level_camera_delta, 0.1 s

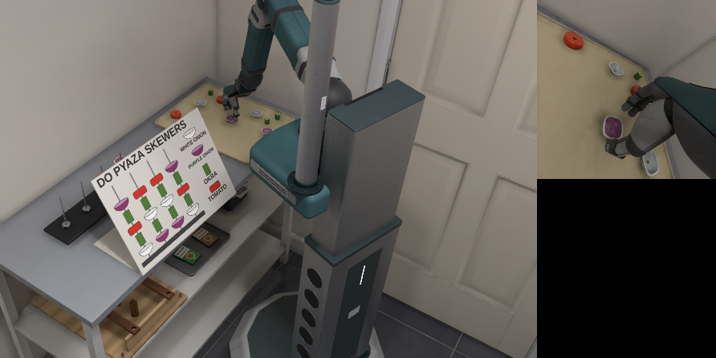R -68 1300 1827, 0 100 0, -45 0 89, 54, tips 15 12 125, 21 81 126, 4 81 125. Base. Camera 1345, 3 66 75, 100 -5 0

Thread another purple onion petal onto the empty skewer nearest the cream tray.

R498513502500500500492t500504500i500495500m500495500 B500500500
